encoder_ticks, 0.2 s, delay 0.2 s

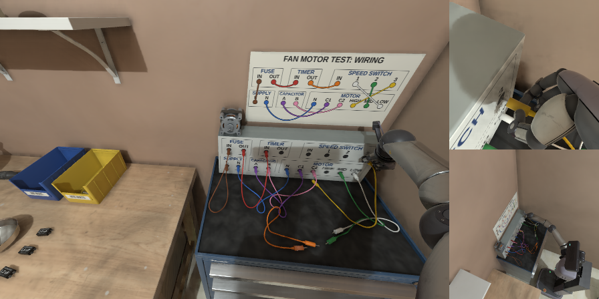R joints 113 40 33 37 114 53 -81, 663 -481 1093, 52 23 -82, -2 -96 -28, 2, tips 14 29 90, 16 48 91, 5 38 53, -8 36 47. Torso joints 844. Base. Head 6 38. Camera 136 6 1530, 79 8 -61, 10 -100 0
3332,2501,2421,2468,3342,2646,1125,2,14,29,90,16,48,91,5,38,53,-8,36,47,844,0,0,2048,2113,2479

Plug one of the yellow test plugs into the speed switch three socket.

3406,2465,2273,2624,3157,2551,1354,0,16,41,84,18,36,84,6,37,53,-8,35,48,844,0,0,2048,2112,2479
